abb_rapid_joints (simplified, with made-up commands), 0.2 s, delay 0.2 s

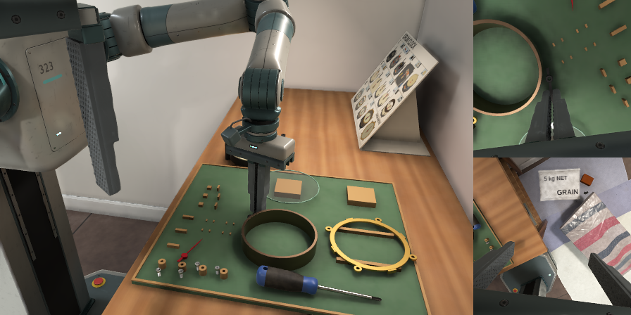R joints 151 71 -116 105 -63 116 -109, 427 -489 349, 0 0 -100, -58 -82 0, 128. L joints 101 13 -107 105 -83 73 -22, 531 -16 33, 0 0 -100, -94 35 0, 5. Torso joints 619. Base. Camera 626 -665 508, -19 86 -48, 98 21 0
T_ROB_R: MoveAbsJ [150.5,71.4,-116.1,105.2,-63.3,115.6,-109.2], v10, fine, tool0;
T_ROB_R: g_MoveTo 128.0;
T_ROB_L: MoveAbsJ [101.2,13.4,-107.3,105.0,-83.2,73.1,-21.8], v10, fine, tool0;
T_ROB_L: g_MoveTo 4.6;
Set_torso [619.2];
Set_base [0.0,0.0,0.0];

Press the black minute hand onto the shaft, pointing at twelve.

T_ROB_L: MoveAbsJ [102.2,12.5,-104.7,111.1,-83.1,74.4,-42.4], v150, fine, tool0;
T_ROB_L: g_MoveTo 0.0;
Set_base [0.0,-0.1,0.0];
